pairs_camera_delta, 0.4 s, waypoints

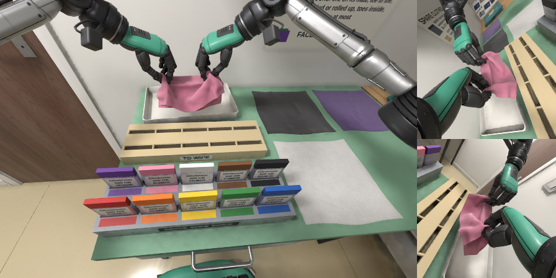R 7 -181 480, -15 52 84, -99 -10 -11, 0, tips 17 48 120, 21 61 125, 4 57 124, -13 54 122, -28 56 109. L -130 -166 463, 1 51 86, -94 29 -16, 0, tips 17 -47 121, 21 -62 126, 4 -60 125, -13 -54 122, -28 -56 109. Base. Head -10 38. Camera 1218, 4 -64 -76

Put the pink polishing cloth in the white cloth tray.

R: position x=+9 y=+25 z=+35 rotation rx=+1.8 ry=+0.0 rz=+1.0 thumb thumb_x=+1 thumb_y=+16 thumb_z=-9 index index_x=-1 index_y=-18 index_z=-7 middle middle_x=+0 middle_y=-6 middle_z=-3 ring ring_x=+0 ring_y=+1 ring_z=+0 little little_x=+0 little_y=+0 little_z=+0 | L: position x=+9 y=+24 z=+36 rotation rx=+2.2 ry=-0.3 rz=-0.2 thumb thumb_x=+2 thumb_y=-20 thumb_z=-10 index index_x=-1 index_y=+18 index_z=-7 middle middle_x=+0 middle_y=+9 middle_z=-4 ring ring_x=+0 ring_y=+0 ring_z=+0 little little_x=+0 little_y=+0 little_z=+0 | head pan=-0.1 tilt=+0.0
